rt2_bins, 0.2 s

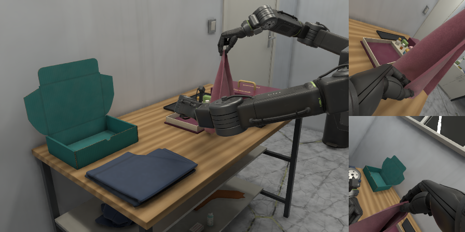R 573 -35 1166, 32 13 -94, 87 36 34, 0, tips 13 33 106, 21 43 106, 7 43 107, -9 36 47, -18 35 43. L 545 22 931, -66 -67 -34, -75 58 32, 0, tips 12 -32 106, 20 -42 106, 5 -43 107, -8 -34 53, -18 -33 48. Base. Camera -21 1033 1376, 58 -73 -36, -79 -61 -3

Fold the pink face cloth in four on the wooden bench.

0 128 128 128 128 128 128 255 128 128 128 128 128 128 128 128 128 128 128 128 128 128 128 128 128 128 128 128 128 255 128 128 128 128 128 128 128 128 128 128 128 127 128 127 127 128 128 128
